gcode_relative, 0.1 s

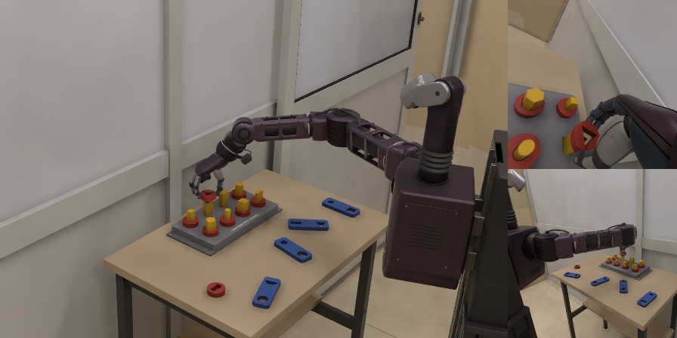R 619 -301 93, 0 -1 -100, 89 45 0, 39, tips 12 12 105, 20 63 105, 5 63 105, -8 36 47, -19 36 42. Base. Camera 111 1399 1051, 20 -87 -44, -97 -24 5

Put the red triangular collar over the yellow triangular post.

G91 G1 X0.3 Y0.2 Z-2.5 A-0.1 B-0.1 C-0.1 S23.6
